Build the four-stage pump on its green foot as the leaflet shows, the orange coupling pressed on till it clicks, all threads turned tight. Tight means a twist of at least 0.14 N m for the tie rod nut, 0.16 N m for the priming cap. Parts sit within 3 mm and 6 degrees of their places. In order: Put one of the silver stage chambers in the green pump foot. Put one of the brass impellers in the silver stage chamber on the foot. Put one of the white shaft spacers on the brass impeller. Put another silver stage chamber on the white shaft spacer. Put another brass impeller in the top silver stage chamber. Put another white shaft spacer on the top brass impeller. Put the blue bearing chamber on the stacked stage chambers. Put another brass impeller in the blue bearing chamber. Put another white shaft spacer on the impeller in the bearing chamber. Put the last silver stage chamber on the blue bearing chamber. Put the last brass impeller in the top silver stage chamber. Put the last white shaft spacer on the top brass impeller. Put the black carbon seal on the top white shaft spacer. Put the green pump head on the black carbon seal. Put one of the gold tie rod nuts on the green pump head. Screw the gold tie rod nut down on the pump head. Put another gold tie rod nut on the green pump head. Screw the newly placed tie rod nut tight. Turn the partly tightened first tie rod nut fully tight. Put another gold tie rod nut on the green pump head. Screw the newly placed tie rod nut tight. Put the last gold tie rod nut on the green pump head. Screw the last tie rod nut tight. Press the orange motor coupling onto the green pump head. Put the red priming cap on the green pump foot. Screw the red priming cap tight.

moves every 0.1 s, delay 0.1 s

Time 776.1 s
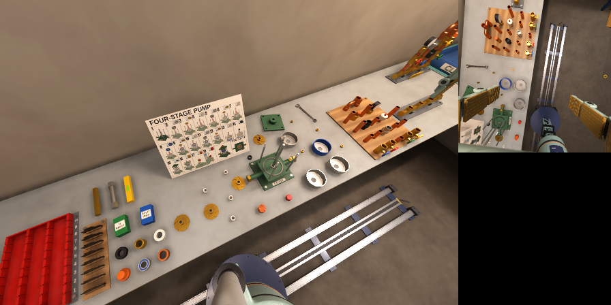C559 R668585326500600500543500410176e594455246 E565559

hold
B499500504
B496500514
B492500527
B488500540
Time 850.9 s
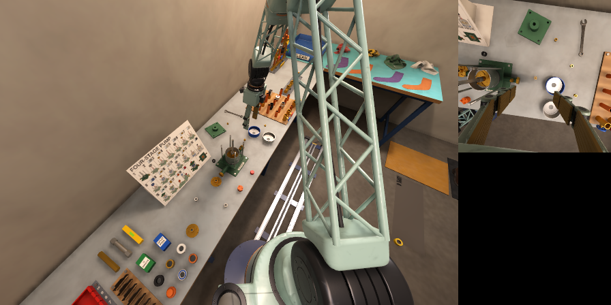C555 R541692445500600498554502584106e546511379 E498555

R522536533
R519538531
R517539526
R513536518
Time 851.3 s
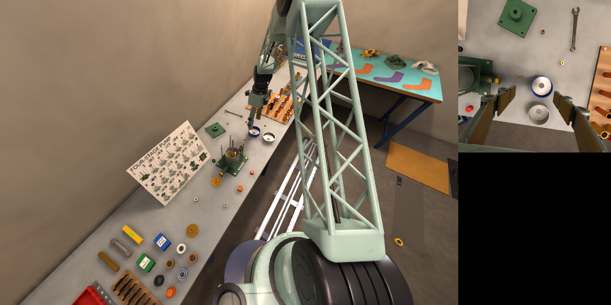C555 R550710459500600497554502584106e552529389 E498555

R507529511
R503520505
R501514501
R500509500
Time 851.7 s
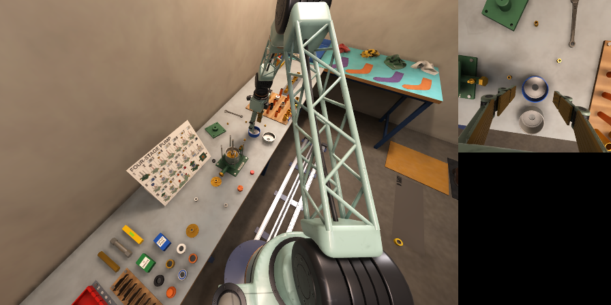C555 R551718461500600499554501584106e553537393 E498555

hold
hold
hold
R500508500
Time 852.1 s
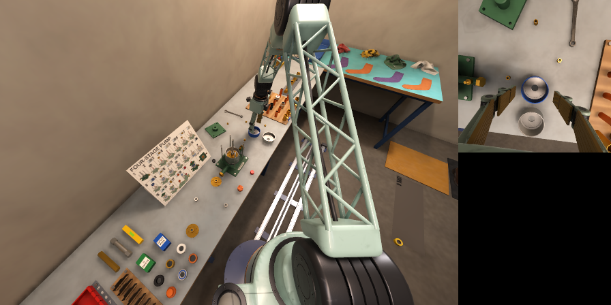C555 R551719461500600500554500584106e553537393 E498555

R500515500
R500519501
R500518501
R500517500
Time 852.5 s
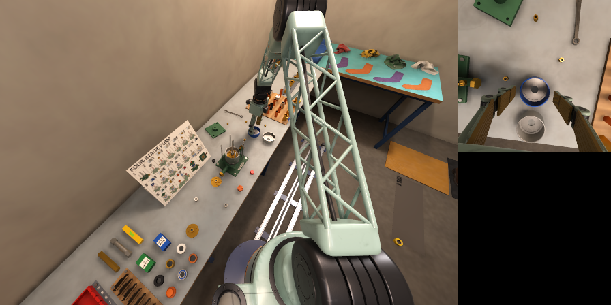C555 R551727461500600499554500584106e553543396 E498555

R500514500
R500507500
hold
hold
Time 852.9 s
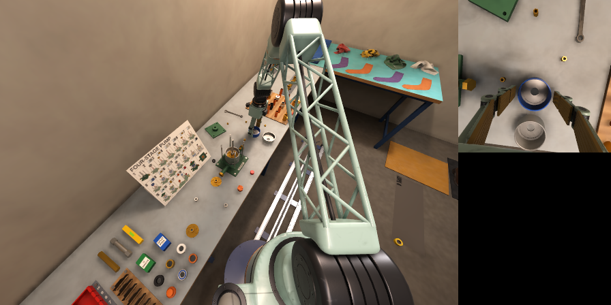C555 R551730461500600500554500584106e553546396 E498555

hold
R500500500500500500476
hold
hold
hold
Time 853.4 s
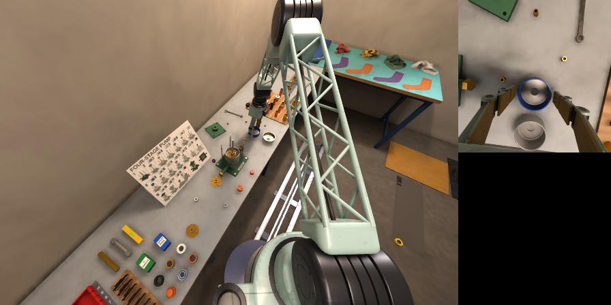C555 R551730461500600500554500584094e553546396 E498555

hold
hold
hold
R500501500500500500490
hold
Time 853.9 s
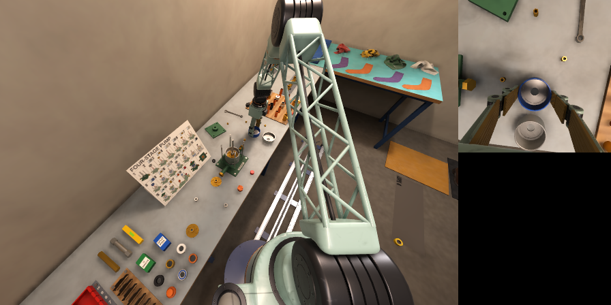C555 R551729461500600500554500584089e553546397 E498555

hold
hold
hold
R500494500
R499485499
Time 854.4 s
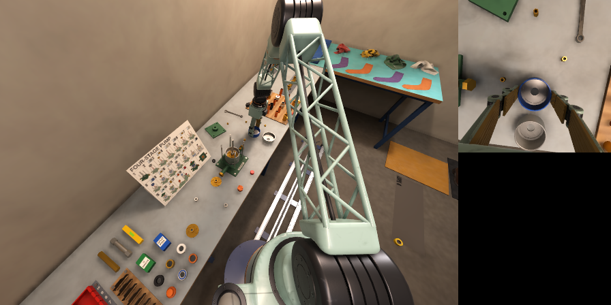C555 R551729461500600500554500584089e553545396 E498555

R497471495
R494460491
R489455483
R484455477
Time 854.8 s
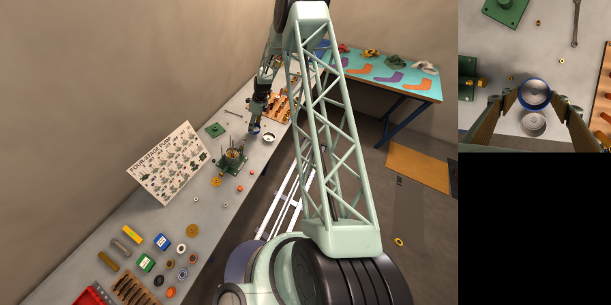C555 R548711455500600502554499584089e551531390 E498555

R481457472
R480458469
R479460468
R478462467
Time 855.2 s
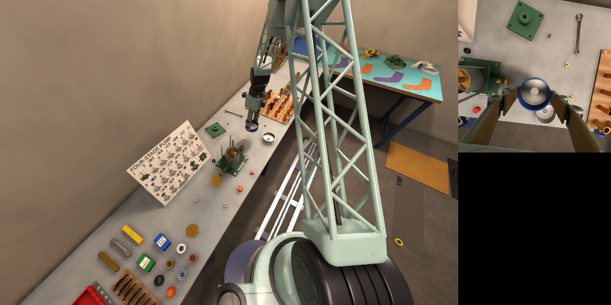C555 R540696444500600502554498584089e545511379 E498555

R477464465
R476465464
R476466463
R476467463
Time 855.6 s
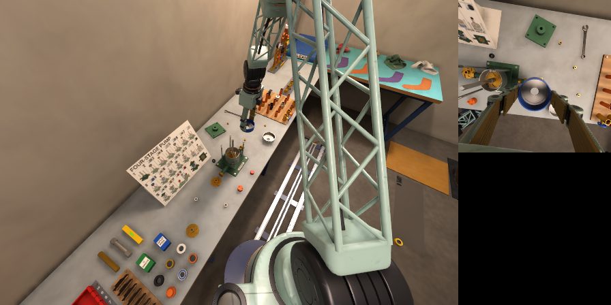C555 R530680428501600502554498584089e538494366 E498555

R475469462
R474471461
R473473460
R473476459
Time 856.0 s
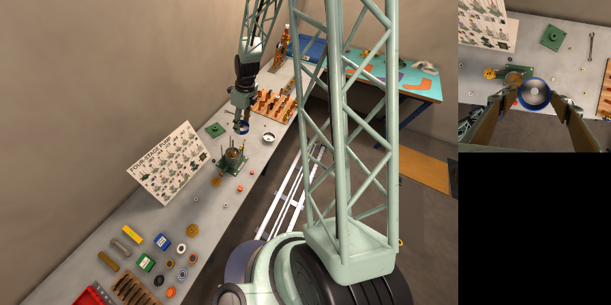C555 R519668411501600502554498584089e531481352 E498555

R475484461
R478492466
R484504477
R491512488
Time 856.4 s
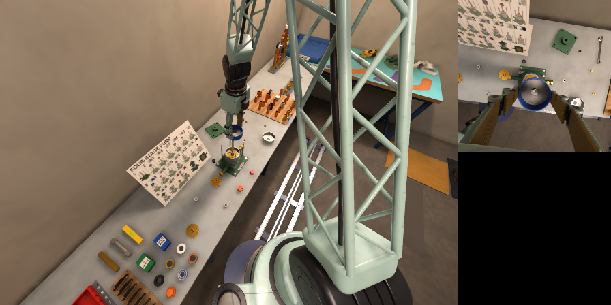C555 R510664397501600501554498584089e525475344 E498555

R497515496
R500511499
R500505500
hold
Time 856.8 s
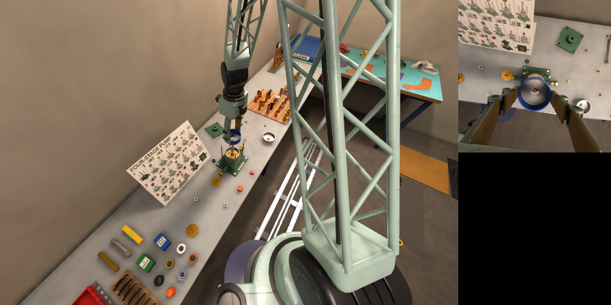C555 R509669396500600500554500584089e524478347 E498555

R500500500
hold
hold
hold
R500502500
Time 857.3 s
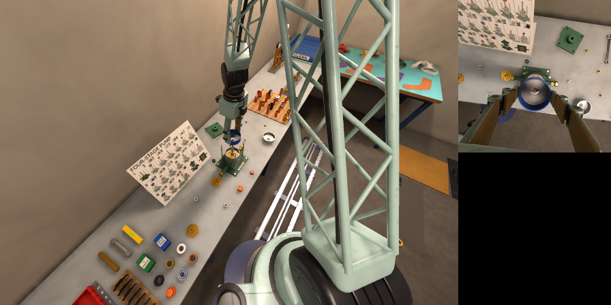C555 R509669396500600500554500584089e524478347 E498555

R500506500
R500508501
R500510500
R500517500
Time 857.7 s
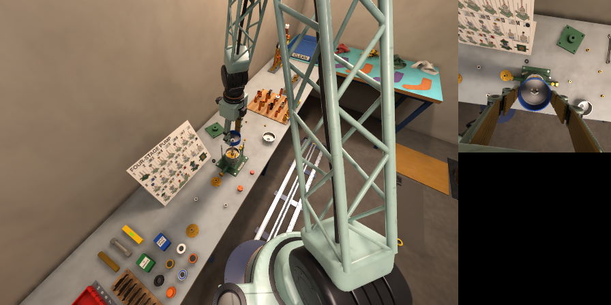C555 R509673396500600500554500584089e523480350 E498555

R500527500
R500536500
R500541500
R500541500
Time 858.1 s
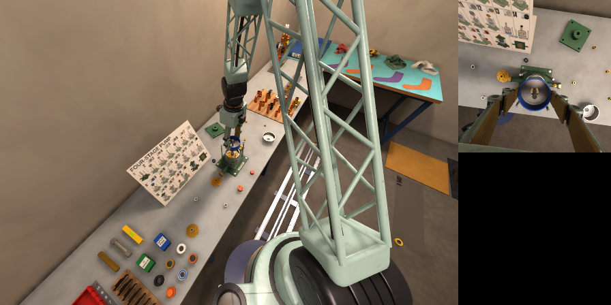C555 R509688396500600499554500584089e520491360 E498555

R500537500
R500526500
R500516500
R500510499
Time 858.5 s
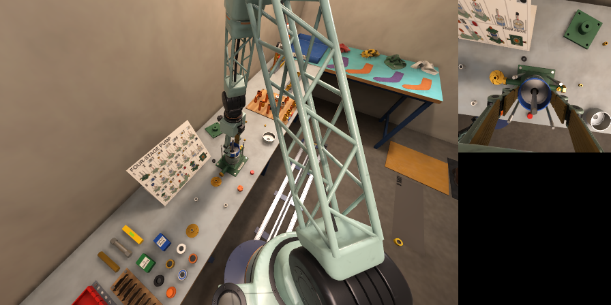C555 R509700396500600500554500584089e518501367 E498555

R500508499
hold
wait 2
R500500500500500500513
hold
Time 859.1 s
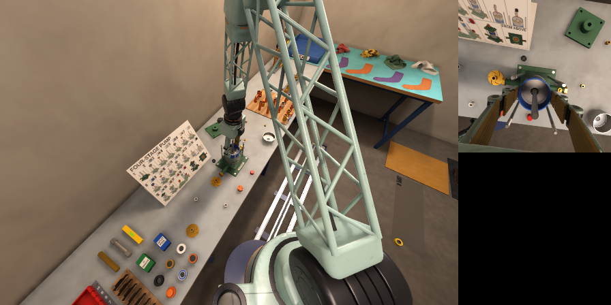C555 R509702396500600500554500584089e517503368 E498555

hold
hold
hold
hold
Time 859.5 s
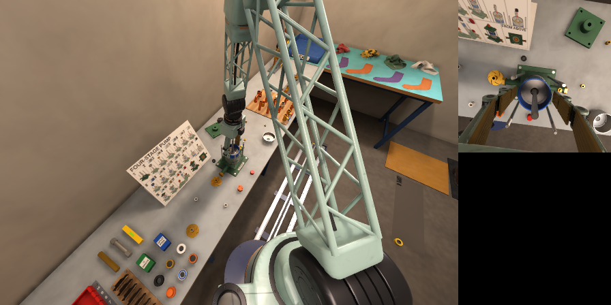C555 R509702396500600500554500584102e517503368 E498555

R500498500
R500493500
R500485500
R500471500
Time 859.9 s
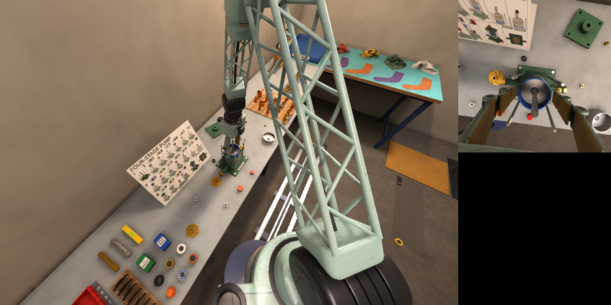C555 R509697396500600500554500584102e518500366 E498555

R500459500
R499452498
R497454494500500500460
R491462482499500500460
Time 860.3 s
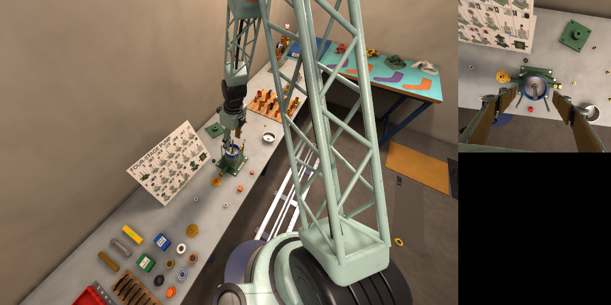C555 R508680395500600501554499584102e521485354 E498555

R485472469499500500460
R479485459499500500460
R476496453499500500460
R475504451499500500468
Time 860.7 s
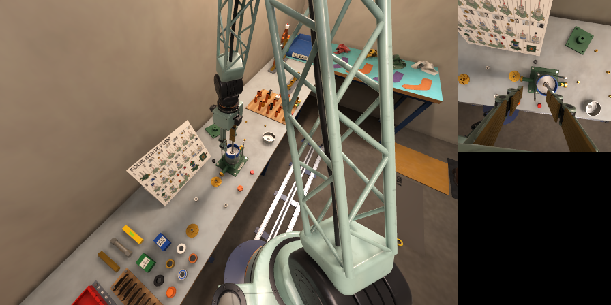C555 R500672378500600501554499584053e515476341 E498555

R475508451
R476511452498500500500
R477514452
R477516452
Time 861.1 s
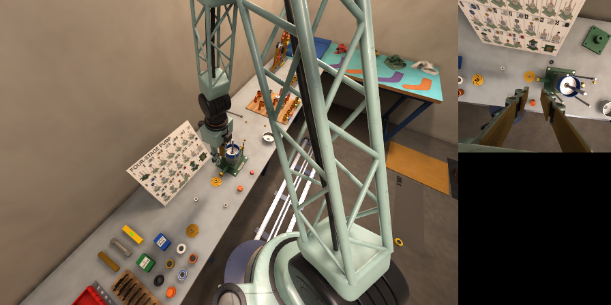C555 R490676357501600501554498584036e502476335 E498555

R477518452
R477520453
R478521454
R478522455
